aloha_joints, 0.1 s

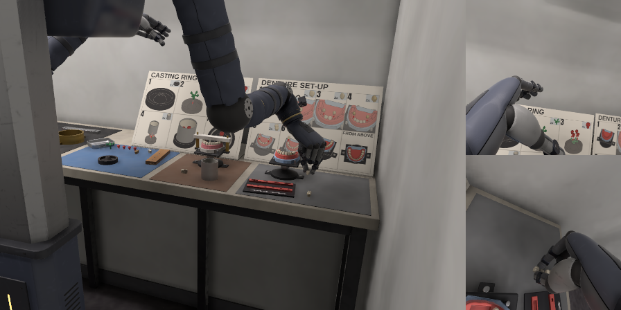R joints 8 13 9 82 -25 -100 99, 408 -468 59, 0 0 -100, -41 -91 0, 0, tips 15 37 124, 16 56 126, 6 45 64, -10 41 58, -22 41 52. L joints 16 13 -21 122 16 -56 60, 561 35 395, 39 -74 -55, -92 -26 -29, 96, tips 15 12 123, 21 -106 124, 4 -106 125, -13 -107 122, -28 -104 102. Torso joints 929. Base. Camera -594 -497 410, 92 23 -31, 25 -97 3
[0.288, 0.221, -0.370, 2.124, 0.273, -0.984, 1.050, 1.00, 0.015, 0.012, 0.123, 0.021, -0.106, 0.124, 0.004, -0.106, 0.125, -0.013, -0.107, 0.122, -0.028, -0.104, 0.102, 0.136, 0.230, 0.161, 1.432, -0.438, -1.741, 1.736, 0.00, 0.015, 0.037, 0.124, 0.016, 0.056, 0.126, 0.006, 0.045, 0.064, -0.010, 0.041, 0.058, -0.022, 0.041, 0.052, 0.929, 0.000, 0.000, 0.000]

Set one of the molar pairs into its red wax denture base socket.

[0.289, 0.221, -0.369, 2.122, 0.273, -0.983, 1.050, 1.00, 0.015, 0.012, 0.123, 0.021, -0.106, 0.124, 0.004, -0.106, 0.125, -0.013, -0.107, 0.122, -0.028, -0.104, 0.102, 0.174, 0.238, 0.120, 1.505, -0.442, -1.801, 1.645, 0.00, 0.016, 0.045, 0.122, 0.017, 0.048, 0.124, 0.006, 0.045, 0.064, -0.010, 0.041, 0.059, -0.022, 0.041, 0.052, 0.929, 0.000, 0.000, 0.000]
